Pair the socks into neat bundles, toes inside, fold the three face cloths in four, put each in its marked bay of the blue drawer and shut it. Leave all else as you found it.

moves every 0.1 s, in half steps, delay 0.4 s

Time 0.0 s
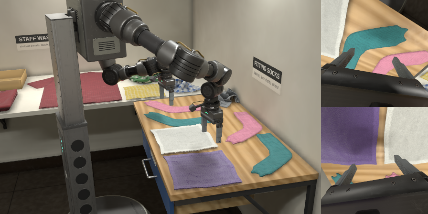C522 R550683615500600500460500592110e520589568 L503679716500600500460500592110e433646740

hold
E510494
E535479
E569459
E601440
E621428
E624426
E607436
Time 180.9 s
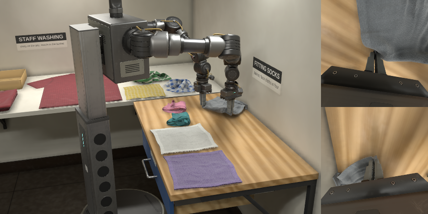C522 R587694711500600501418500443004e573595659 L555697751502600497554497416004e515593785

R498442499498506499500 L510438509500506500500
R497436501499508502500 L510438509500508500500
R497434501499508502500e501454492 L511440510500508500500
R498434499500508500500e497440495 L510440508500506500500
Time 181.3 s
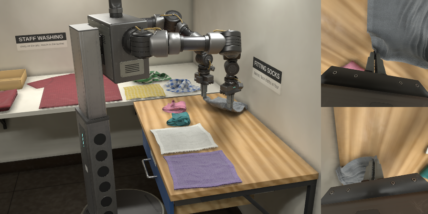C522 R586684711500600500418500442004e574590657 L557682753500600500558500418004e515584786

R498434499500506500500e495436496 L509442505500506500500
R498434499500506500500e494442500 L505440504500506500500
R497434501500508500500e491440501 L503440505500506500500
R494436498e490442497 L499436504500506500500
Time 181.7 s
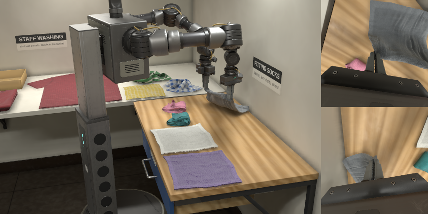C522 R586673711500600500416500446004e574580656 L559672755500600500554500416004e514575787

R489436496500506500500 L494438500499506502500
R484438493e490454486 L489436496
R480438491499504502500e485444489 L485438495502504501500
R474442489499504502500e483446486 L481442494502504501500e483450501
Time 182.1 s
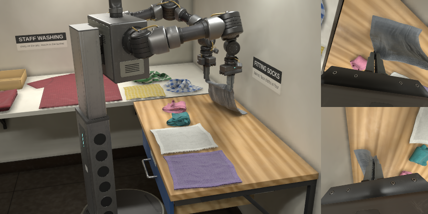C522 R585659711500600501413500450004e572568655 L560659755500600500550500414004e512566788

R470442488500506500500e487454483 L477444493500504500500
R466444487e485456480 L473444491500504500500
R466446487500504500500e480448483 L474446489500504500500
R470454488499504502500e480452485 L476456490499504502500
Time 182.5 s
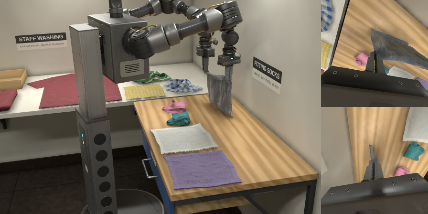C522 R582647709500600500412500452004e569557652 L557647754500600500548500412004e509557788

R476464490 L480464491499504502500
R484478493 L485478495
R491486495500502500500 L492486498
R496494499
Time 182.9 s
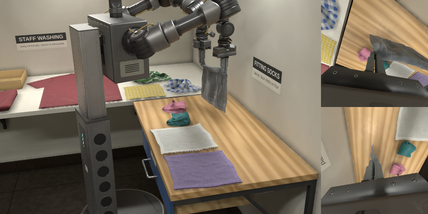C522 R575636707500600501411500455004e566547648 L552636753500600500545500411004e505548790

hold
hold
hold
hold
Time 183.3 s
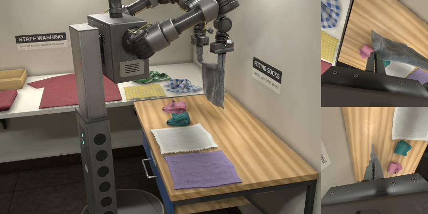C522 R573633705500600501410500456004e565545646 L550633752500600500544500410004e504546790

hold
hold
hold
hold
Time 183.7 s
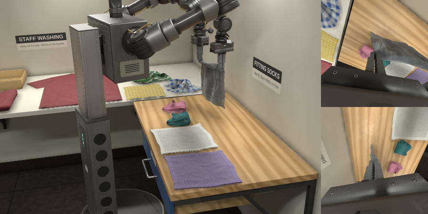C522 R573633705500600501410500456004e565545647 L550633752500600500545500410004e504546790

hold
hold
hold
hold
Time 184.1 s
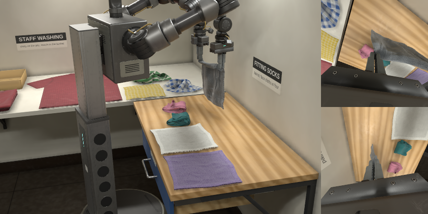C522 R573633705500600501410500456004e565545647 L550633752500600500545500410004e504546790

hold
hold
hold
hold
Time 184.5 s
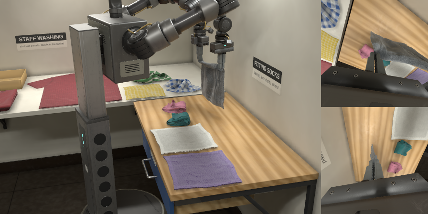C522 R573633705500600501410500456004e565545647 L550633752499600500545500410004e504546790

hold
hold
hold
hold
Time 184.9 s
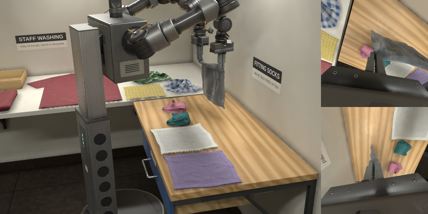C522 R573633705500600501410500456004e565545647 L550633752500600500545500410004e504546790

hold
hold
hold
hold
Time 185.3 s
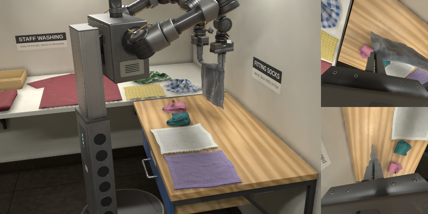C522 R573633705500600501410500456004e565545647 L550633752500600500545500410004e504546790

hold
hold
hold
hold
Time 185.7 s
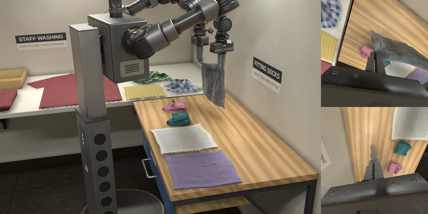C522 R573633705500600501410500456004e565545647 L550633752500600500545500410004e504546790

hold
hold
hold
hold
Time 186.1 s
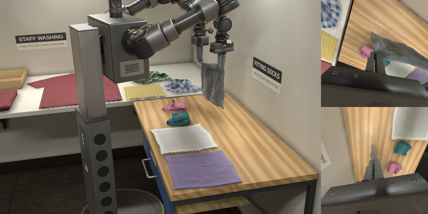C522 R573633705500600501410500456004e565545647 L550633752500600500545500410004e504546790

hold
hold
R494500498 L492498498
R487500496500502500500 L485498493500502500500
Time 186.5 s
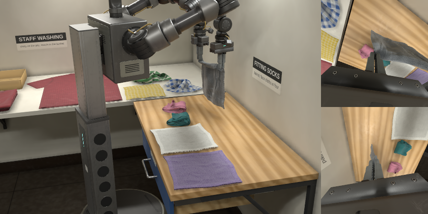C522 R573633705500600501410500456004e565545647 L550633752500600500545500410004e504546790

R474500489500504500500 L470500488501504498500
R465502484 L459504484500504500500
R459506483500504500500 L451506482500504500500
R457508484500506500500 L452510480500506500500
